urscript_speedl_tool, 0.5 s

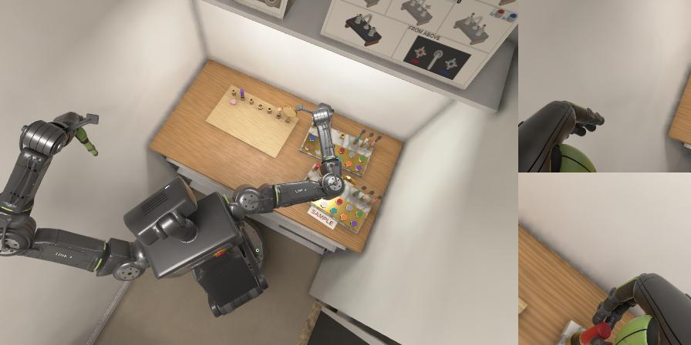R 280 1202 684, 0 100 1, 42 -1 91, 11, tips 16 35 123, 24 60 124, 7 61 124, -10 43 56, -22 42 51. L -522 769 377, 0 100 0, 47 0 -88, 96, tips 15 12 123, 21 -106 124, 4 -106 125, -13 -107 122, -28 -104 102. Base. Camera 1304, 0 95 32, 100 0 0

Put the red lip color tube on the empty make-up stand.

speedl(in_tool([0.000, 0.000, 0.023, -0.02, 0.02, 0.00]), a=5) # right
rq_move(255) # right
set_thumb([0.000, 0.000, 0.000]) # right
set_index([0.000, 0.000, 0.000]) # right
set_middle([0.000, 0.000, 0.000]) # right
set_ring([0.000, 0.000, 0.000]) # right
set_little([0.000, 0.000, 0.000]) # right
speedl(in_tool([0.000, 0.001, 0.000, 0.00, 0.00, 0.00]), a=5) # left
rq_move(0) # left
set_thumb([0.000, 0.000, 0.000]) # left
set_index([0.000, 0.000, 0.000]) # left
set_middle([0.000, 0.000, 0.000]) # left
set_ring([0.000, 0.000, 0.000]) # left
set_little([0.000, 0.000, 0.000]) # left
set_base([0.000, 0.000, 0.000])
